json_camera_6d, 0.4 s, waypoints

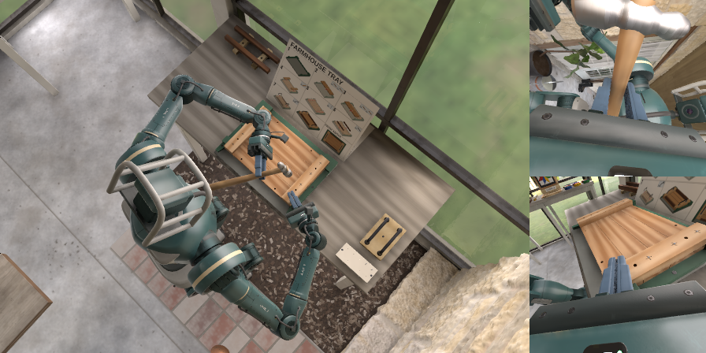R 100 70 1712, -38 -74 55, 91 -42 6, 2. L -15 -6 1571, -2 94 -34, -38 -32 -87, 23. Base. Camera 1744, -6 -28 -96
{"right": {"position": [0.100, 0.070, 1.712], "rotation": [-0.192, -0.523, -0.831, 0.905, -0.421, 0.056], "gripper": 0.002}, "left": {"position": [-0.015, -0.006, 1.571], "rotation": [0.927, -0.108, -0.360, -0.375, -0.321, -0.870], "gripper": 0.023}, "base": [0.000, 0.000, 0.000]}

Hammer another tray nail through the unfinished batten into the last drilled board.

{"right": {"position": [0.101, 0.076, 1.728], "rotation": [-0.197, -0.549, -0.813, 0.906, -0.419, 0.063], "gripper": 0.000}, "left": {"position": [-0.014, -0.007, 1.570], "rotation": [0.925, -0.110, -0.364, -0.380, -0.323, -0.867], "gripper": 0.001}, "base": [0.000, 0.000, 0.000]}
